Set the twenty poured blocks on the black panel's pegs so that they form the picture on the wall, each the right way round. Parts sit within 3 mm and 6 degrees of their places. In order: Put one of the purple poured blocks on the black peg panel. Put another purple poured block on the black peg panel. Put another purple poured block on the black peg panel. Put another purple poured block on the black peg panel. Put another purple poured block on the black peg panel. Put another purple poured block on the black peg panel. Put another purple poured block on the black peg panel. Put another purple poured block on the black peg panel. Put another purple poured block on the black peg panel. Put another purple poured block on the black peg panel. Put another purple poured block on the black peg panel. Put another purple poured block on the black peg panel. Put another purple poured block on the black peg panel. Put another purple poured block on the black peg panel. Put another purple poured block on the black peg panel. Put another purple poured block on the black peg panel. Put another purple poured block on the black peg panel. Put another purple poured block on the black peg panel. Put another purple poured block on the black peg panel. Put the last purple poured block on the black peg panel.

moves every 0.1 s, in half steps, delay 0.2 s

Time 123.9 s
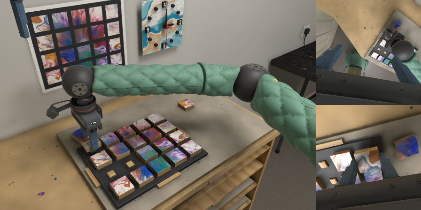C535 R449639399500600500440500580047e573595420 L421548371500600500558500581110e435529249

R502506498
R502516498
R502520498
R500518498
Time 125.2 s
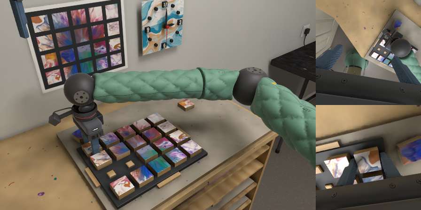C535 R449645400500600500440500580052e574598420 L421548371500600500558500581110e435529249

R487448516500494500500e475478495
R472462537500488500500
R454480568502480500500
R442500586500474500500
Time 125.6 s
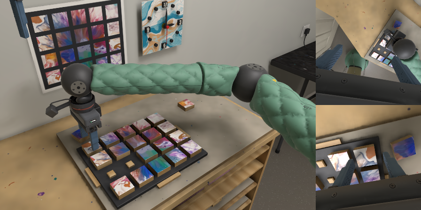C535 R446637403500600500437500578064e571594419 L421548371500600500558500581110e435529249

R451516572500476500500
R466518546502484500500
R486510520
hold
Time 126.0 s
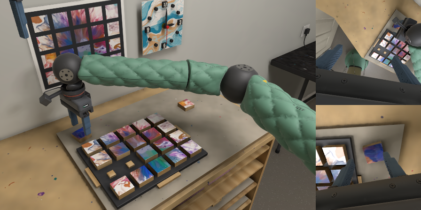C535 R437638417500600499426501568064e564594417 L421549371500600500558500581110e435529250

hold
hold
R498518498500498500500e483508495
R498538498e485520493 Le505518525
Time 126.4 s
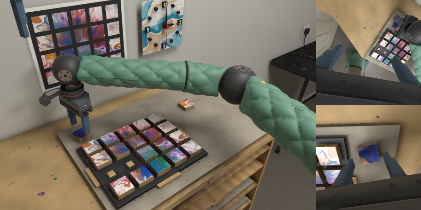C535 R436639419500600500425500567064e563595416 L421548371500600500558500581110e435529249

R498542498500498500500
R501528496500498500476
R501512496
hold
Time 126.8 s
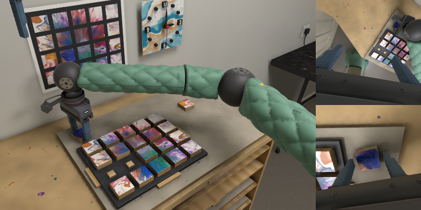C535 R435647419500600500424500565064e563598416 L421548371500600500558500581110e435530250

hold
hold
hold
R500494498
R501474496500500500504
